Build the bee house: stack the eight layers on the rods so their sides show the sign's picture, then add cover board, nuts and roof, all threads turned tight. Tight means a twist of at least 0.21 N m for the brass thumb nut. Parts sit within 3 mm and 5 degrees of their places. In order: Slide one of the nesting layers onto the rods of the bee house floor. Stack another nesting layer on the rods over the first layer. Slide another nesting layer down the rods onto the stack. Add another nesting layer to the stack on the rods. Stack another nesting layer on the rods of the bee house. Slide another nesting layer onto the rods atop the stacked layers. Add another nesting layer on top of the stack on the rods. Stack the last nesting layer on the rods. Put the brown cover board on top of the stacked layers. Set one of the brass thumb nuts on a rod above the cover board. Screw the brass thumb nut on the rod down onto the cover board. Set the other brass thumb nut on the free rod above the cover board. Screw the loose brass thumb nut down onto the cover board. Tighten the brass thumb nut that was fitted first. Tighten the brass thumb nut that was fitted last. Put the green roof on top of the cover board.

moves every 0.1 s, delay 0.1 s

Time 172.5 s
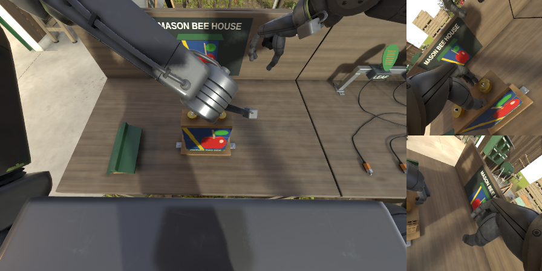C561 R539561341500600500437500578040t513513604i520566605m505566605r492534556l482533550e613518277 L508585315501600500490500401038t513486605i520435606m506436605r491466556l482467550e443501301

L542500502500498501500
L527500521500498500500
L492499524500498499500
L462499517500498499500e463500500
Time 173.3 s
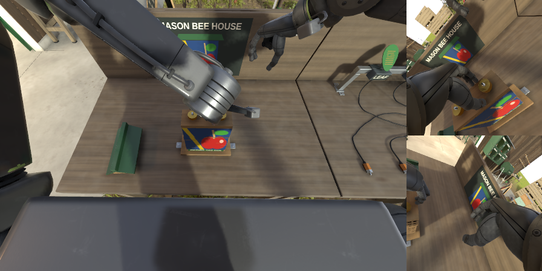C562 R539561341500600500437500578040t513513604i520566605m505566605r492534556l482533550e613518277 L508585314501600500494500400039t513487605i520435606m506436605r491466556l482467550e444501301

L540500497500498501500e544494492
L524500509500498500500e526494493
L500499510e502495496
L481499507500498499500e485496498
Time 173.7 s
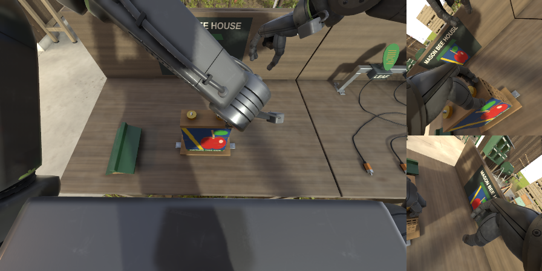C562 R539561341500600500437500578040t513513604i520566605m505566605r492534556l482533550e612518276 L517585313499600500497500400038t513486605i520435606m505435606r491466556l482467550e454499299

L478499503
hold
hold
hold
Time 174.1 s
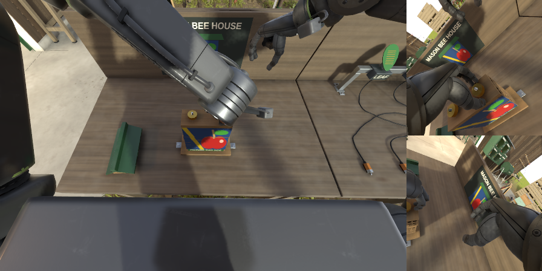C562 R539561341500600500437500578040t513513604i520566605m505566605r492534556l482533550e613517277 L513585315500600500498500400038t513486605i520435606m506436605r491466556l482467550e451497299

hold
hold
L499500500t500497500i500503500m500503500
L500500500t500496499m500502499
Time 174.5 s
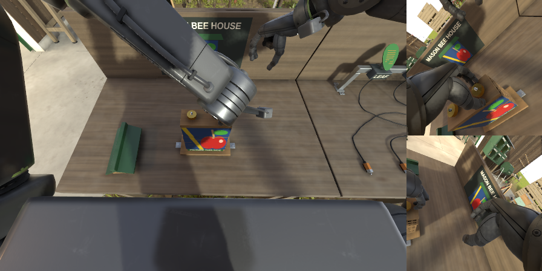C561 R539561341500600500437500578040t513513604i520566605m505566605r492534556l482533550e612518277 L512585315500600500498500400038t513486605i520435606m506436605r491466556l482467550e450497299

L501500500t501486497i500507499m500507498r500500498l500500499
Lt500496500i500505500m500504500r500501500l500501500
Lt500493501i500505500m500509501l500500501
Lt500504501i500504500m500503501r500500501l500500501
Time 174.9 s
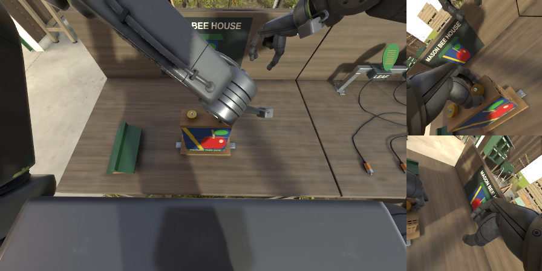C561 R539561341500600500437500578040t513513604i520566605m505566605r492534556l482533550e612518277 L513585315500600500498500400026t512480604i520442605m505442605r491466555l482467550e451497299

Li500505500m500505500
Lt501494499i500502500m500503499
Lt502481495i499507498m499508497r500500498l500500498
Lt503473491i499510496m499511495l501500498
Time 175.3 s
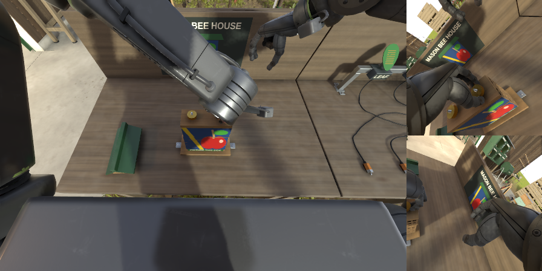C562 R539561341500600500437500578040t513513604i520566605m505566605r492534556l482533550e612518277 L513585315500600500498500400024t512481605i520445606m506446605r491466556l482467550e451497299

Lt502477492r500500497
L499499499500502500500t503478493i498511497l501500498
L499499499500510500500r500500498
L499499499500521500500i498511497r500500498l500500498
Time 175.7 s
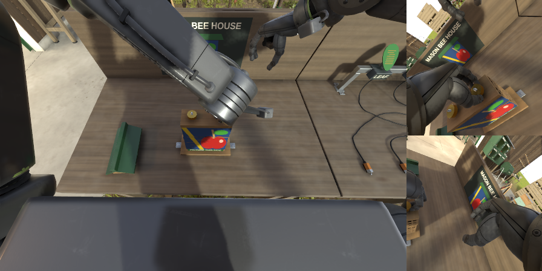C561 R539561341500600500437500578040t513513604i520566605m505566605r492534556l482533550e612518277 L513585315500600500497500400019t512478604i520445605m505446605r492466553l483467548e451498299

L499499499500535500500r500500498l500500498e463513510
L499499499500545500500
L500500498500552500500t500478493r500500498l500500498
L500500498500556500500
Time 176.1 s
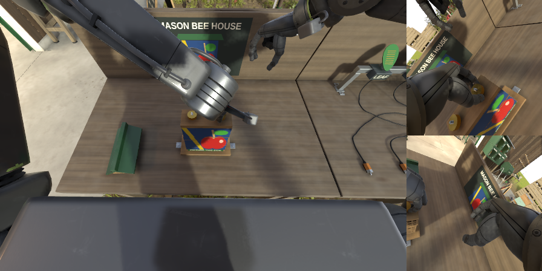C562 R539561341500600500437500578040t513513604i520566605m505566605r492534556l482533550e613518277 L513586315499600499462499407019t515478605i519445605m505447605r492467551l482467546e443500301

L500500497500557500500
L499500497500557499500t498477492i499513495r500499498l500499499e472502494
L499500497500549499500t497475490i499515494m500511495
L500500497500541498500t497473489i498518494m500513495
